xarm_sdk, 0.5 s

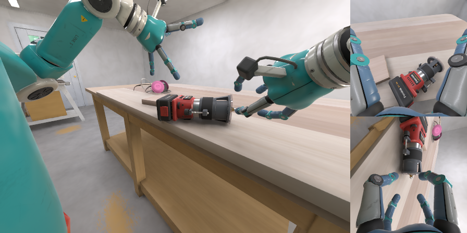R 448 144 1048, 52 69 -51, 82 -22 53, 59, tips 0 -36 123, 36 0 123, 0 36 123, -36 0 123. L 441 370 1153, 88 -10 -46, 22 -78 59, 126, tips 0 105 99, 104 0 100, 0 -104 100, -104 0 100. Camera 141 67 1108, 65 68 -35, 72 -69 0
right.set_servo_cartesian([448.5, 143.6, 1048.2, 133.6, -42.7, 110.4])
right.set_gripper_position(397)
right.move_thumb(0.0, -36.4, 123.3)
right.move_index(35.9, 0.0, 123.0)
right.move_middle(0.0, 35.9, 123.0)
right.move_ring(-35.9, 0.0, 123.0)
left.set_servo_cartesian([440.8, 370.3, 1153.0, 128.1, -41.3, 56.1])
left.set_gripper_position(850)
left.move_thumb(0.0, 104.9, 99.0)
left.move_index(103.9, 0.0, 100.4)
left.move_middle(0.0, -103.9, 100.4)
left.move_ring(-103.9, 0.0, 100.4)

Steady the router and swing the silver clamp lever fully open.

right.set_servo_cartesian([469.5, 175.8, 1026.0, 123.3, -37.3, 109.5])
right.set_gripper_position(408)
right.move_thumb(0.0, -36.6, 123.6)
right.move_index(37.4, 0.0, 123.1)
right.move_middle(0.0, 37.5, 123.1)
right.move_ring(-37.5, 0.0, 123.1)
left.set_servo_cartesian([450.7, 345.7, 1151.7, 124.3, -30.3, 65.5])
left.move_thumb(0.0, 105.0, 98.8)
left.move_index(104.8, 0.0, 98.7)
left.move_middle(0.0, -104.8, 98.7)
left.move_ring(-104.9, 0.0, 98.6)
